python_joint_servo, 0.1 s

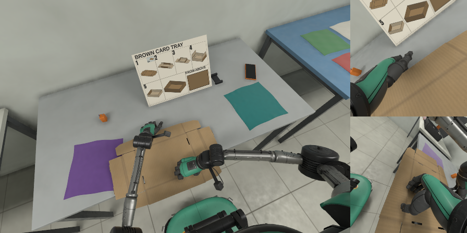R joints 40 36 -71 110 55 -54 -16, 335 29 814, 0 -1 -100, 18 98 -1, 47, tips 15 16 124, 21 78 125, 4 78 125, -12 78 122, -28 80 109. L joints 32 19 -34 78 25 -56 23, 583 112 803, -2 -15 -99, -99 13 0, 0, tips 64 -96 80, 23 -80 105, 5 -85 112, -13 -78 106, -31 -68 91. Torso joints 313. Base. Camera 201 111 1601, 49 -15 -86, -34 -94 -4
right.servo_j([0.690, 0.623, -1.239, 1.918, 0.954, -0.934, -0.279])
right.gripper.move(0.047)
right.move_thumb(0.015, 0.016, 0.124)
right.move_index(0.021, 0.078, 0.125)
right.move_middle(0.004, 0.078, 0.125)
right.move_ring(-0.012, 0.078, 0.122)
right.move_little(-0.028, 0.080, 0.109)
left.servo_j([0.562, 0.336, -0.591, 1.355, 0.441, -0.975, 0.405])
left.gripper.move(0.000)
left.move_thumb(0.064, -0.096, 0.080)
left.move_index(0.023, -0.080, 0.105)
left.move_middle(0.005, -0.085, 0.112)
left.move_ring(-0.013, -0.078, 0.106)
left.move_little(-0.031, -0.068, 0.091)
torso.move(0.313)
base.move(0.000, 0.000, 0.000)

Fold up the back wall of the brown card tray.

right.servo_j([0.690, 0.620, -1.240, 1.914, 0.954, -0.935, -0.280])
right.move_thumb(0.015, 0.016, 0.125)
right.move_index(0.021, 0.077, 0.126)
left.servo_j([0.546, 0.384, -0.538, 1.345, 0.572, -0.936, 0.335])
left.move_thumb(0.064, -0.096, 0.079)
left.move_index(0.023, -0.081, 0.105)
left.move_ring(-0.013, -0.079, 0.105)
